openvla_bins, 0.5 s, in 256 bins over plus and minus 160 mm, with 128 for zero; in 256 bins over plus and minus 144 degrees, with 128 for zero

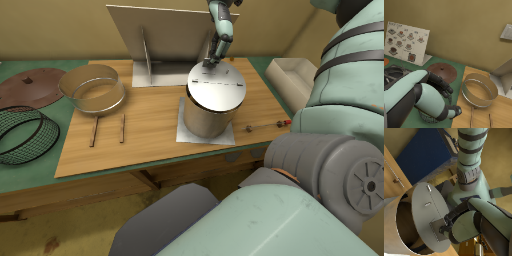R 56 -190 359, -30 57 76, 27 82 -51, 0, tips 13 35 102, 18 45 103, 4 42 105. L -402 -35 146, 50 -4 87, 77 48 -42, 27, tips 12 -20 105, 17 -59 105, 3 -59 105. Base. Head -32 49. Camera 435, 11 -51 -85

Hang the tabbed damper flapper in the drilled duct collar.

125 145 156 128 128 128 0 128 128 128 128 128 128 128 127 127 128 128 128 128 128 128 83 128 128 128 128 128 128 128 128 128 128 128 128 128 128
